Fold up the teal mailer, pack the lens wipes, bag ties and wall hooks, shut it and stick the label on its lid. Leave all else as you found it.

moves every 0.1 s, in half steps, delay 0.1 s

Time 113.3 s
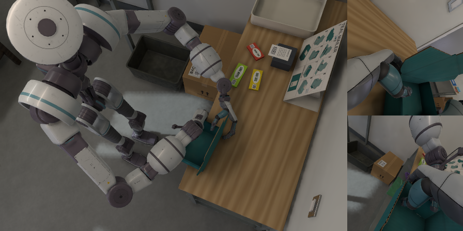C569 R487931397507600497538500592026t521534653i530582655m506581654e392871298 L511922381442520421421466550059t521482654i530402655m506402655e454867522

R500502500t501504499 Lt501501500
hold
Rt501505499i500496499
hold
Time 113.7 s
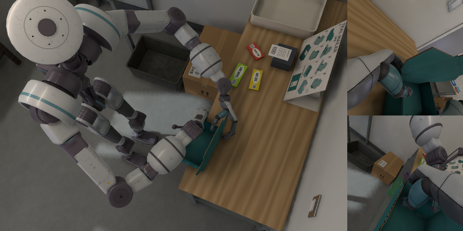C569 R487931397507600497538500593026t521535653i530581655m506581654e392871298 L511922381442520421421466550060t521482654i530402655m506402655e454867522

R499504498 L500504500
Ri500496499
hold
R500502500
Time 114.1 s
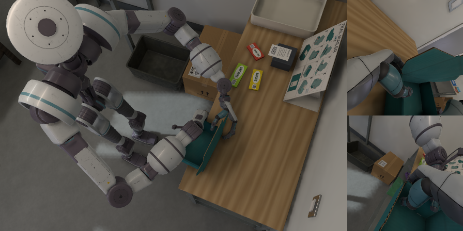C569 R487931397507600497538500593025t521536653i530581655m506581654e392871298 L511922381442520421421466550060t521482654i530402655m506402655e454867522

Ri500496499
R502502499501500502500t500501500i500498500m500497500
R502502499502500506500t499500500i500499500m500496500
R502502499503500508500m500496500
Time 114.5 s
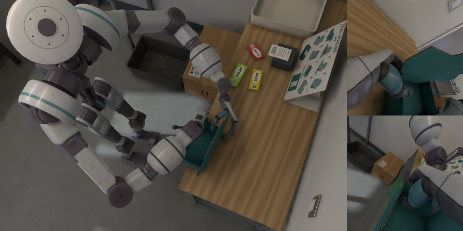C569 R487931397505600498538500593024t521535653i530581655m506579654e393871299 L511922381442520421421466550060t521482654i530402655m506402655e454867522

R502504499503500508500t501505499i500496499m500499500
R502504499503500508500t502515496i500490497m500497498
R502504499502500506500t503524493i499484495m500494497
R500502500502500503500t503524492i499484495m500493497
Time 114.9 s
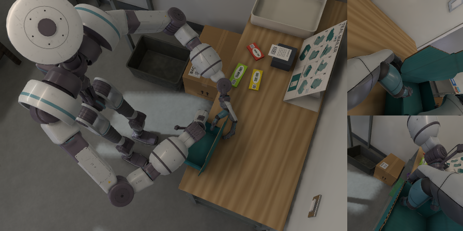C569 R487932397499600500538500593020t521538653i530579654m506578654e394871299 L511922381442520421421466550060t521482654i530402655m506402655e454867522

R500502500501500502500i499484495
hold
hold
Ri500484495
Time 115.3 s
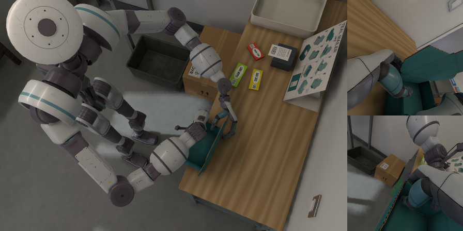C569 R487932397499600501538500593016t521540652i529578654m506576653e394871300 L511922381442520421421466550060t521482654i530402655m506402655e454867522

hold
hold
hold
Rt503518495i500487496m500495499
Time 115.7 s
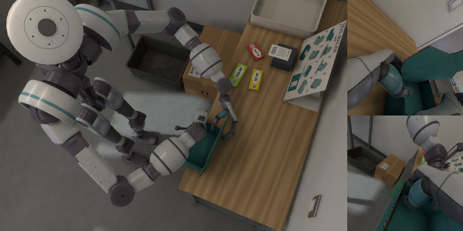C569 R487932397499600501538500593010t521544651i530575653m506574652e394871300 L511922381442520421421466550060t522482654i530402655m506402655e454867522

hold
R500498500
Rt504518494i499486495m500494498
hold
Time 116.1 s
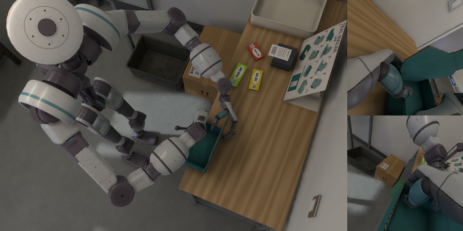C569 R487932397499600501538500593004t521547651i530572653m506572652e394871299 L511922381442520421421466550060t522482654i530402655m506402655e454867522

hold
Lt499500499
L500504500
R499500498 L500512500
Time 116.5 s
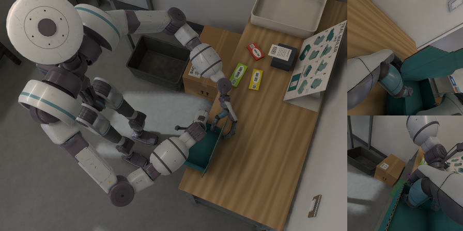C569 R487932397499600501538500593004t521547651i530572653m506572653e394871299 L511922381442520421421466550060t522482653i530402655m506402655e454867522

L500518503t498500500
Rt504517494i500487496m501494498 L500522503
R500498500 L500524503t494498500e498508494
L500524503t491496500
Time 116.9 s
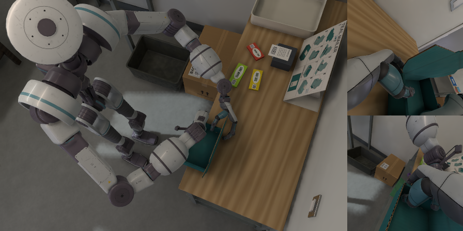C569 R487932396499600501538500593004t521546651i530571653m506571653e394871299 L511925381441519421421465550064t529486653i530402655m506402655e454868521

Rt504519493i499487495 L498522501
L498518501t487493500
L497516502t486491499
Lt484489499
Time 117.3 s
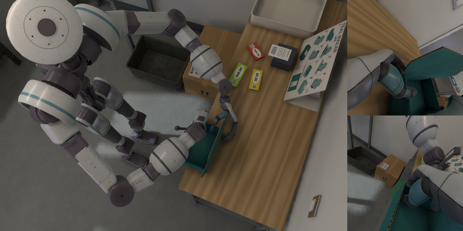C569 R487932396499600501538500592004t520546652i529570653m506571653e394871299 L511926381441519421421464550066t533489654i530402655m506402655e455868520

Lt479487498
Lt480491499i500496500m500496500
L498502504t478494499i500494500m500494500
L500488507t476494499m500494500
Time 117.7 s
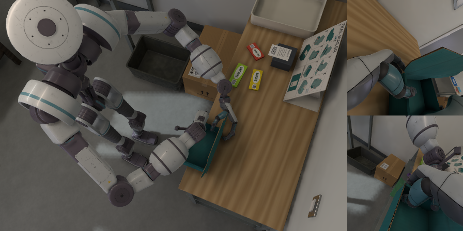C569 R487932396499600501538500592004t520546652i529570653m506571653e394871299 L511925381441520421421463550067t529486653i530399655m506399655e455867521

R503496498 L505478506t475495498
R509496496 L510476507t479496497
R525496489 L525482504t486498497i500499500
R540498483 L540492500t491500498
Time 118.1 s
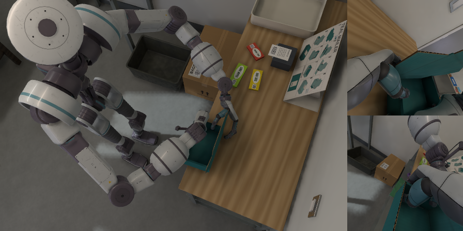C569 R489932396499600501538500593004t520547651i529570653m506572653e396870300 L514920382442520421421465550064t508481652i530396655m506396655e456865522

R548500477t506519494m500492497 L548496497t495503499
R548502477 L548498497t498504500e517500473
R546500478 L546498498t500505500e519496471
R543500481 L544498500t503506500e517498473
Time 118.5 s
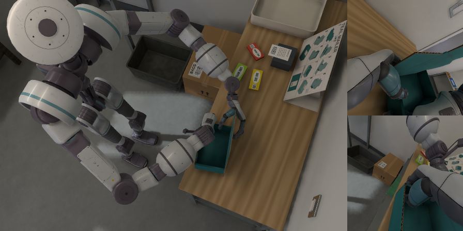C569 R499931391499600501537500593004t519547652i529570653m506574654e401868303 L524919381441519421421465550067t508483652i530396655m506396655e460865516

R528502487 L529500499t504506500
Lt506505501
Lt510503501
Lt509500501
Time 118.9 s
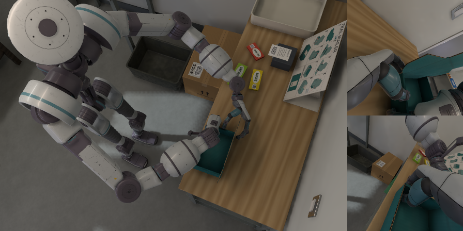C569 R503931390499600501538500593004t521546652i529570653m506571653e403868303 L528919381441519421421466551073t515490653i530396655m506396655e461865514

Lt506499501
hold
R500502500 Lt501499500
R500502500
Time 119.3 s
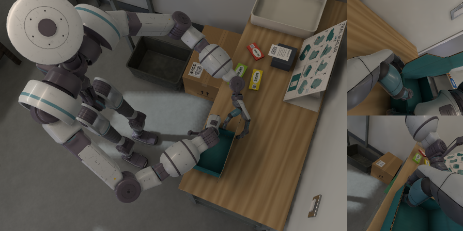C569 R503931390499600501538500593004t521546652i529570653m506571653e403868303 L528919381441520421421466550072t521488653i530396655m506396655e461865514

Lt501500500
R500502500t506520492i500488496
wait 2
R498498501499500498500t503511497i500493498m500497499 L505498514
R498496501498500494500t500501500i500499500m500499500 L511496525
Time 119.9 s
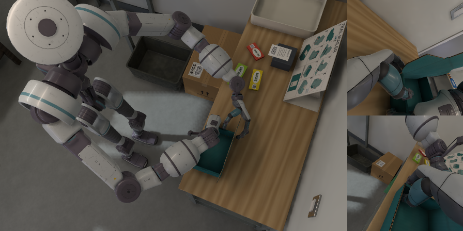C569 R503932390499600501538500593004t521546652i530570654m506571653e403868303 L528919381441519421421466551073t521489653i530396655m506396655e461865514

R497496500497500492500t500499500i500501500m500501500 L513494531
R496496501497500492500 L511494529
R497496500498500494500t500500499i499501499m500501499 L513496528
R497492500496500495500i499501500m500501500 L511496529
